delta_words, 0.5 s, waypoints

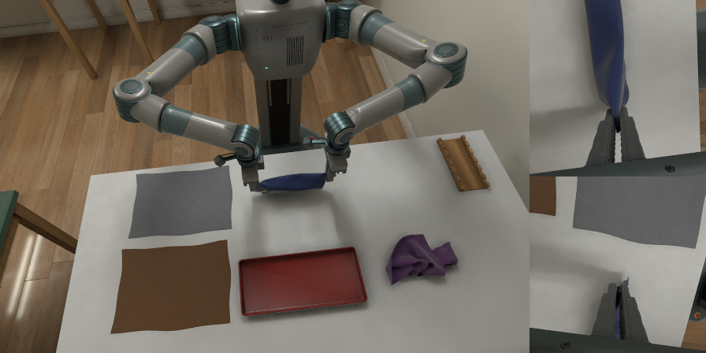R -95 983 546, 0 100 0, -11 0 99, 7. L 164 981 575, 0 100 0, -11 0 99, 8. Base. Camera 1934, -5 86 51, 100 6 0

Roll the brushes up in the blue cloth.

R left 1 up 8 near 7 ccw 1 close 3 L left 1 up 8 near 7 close 1 B500500500
